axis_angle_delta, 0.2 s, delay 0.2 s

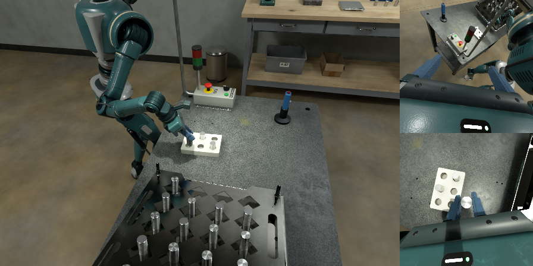R 52 -607 153, 47 -27 -84, -39 -92 7, 24. L 440 71 488, -20 -77 -61, -98 16 12, 110. Base. Camera -307 -1220 827, 40 61 -68, 81 -59 -5

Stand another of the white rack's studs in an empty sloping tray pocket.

right position: -3.9 -9.1 1.6; rotation: -0.36 0.26 -0.89 14.1; gripper: 0.0
left position: 0.0 0.0 0.0
base: 0.0 0.0 0.0
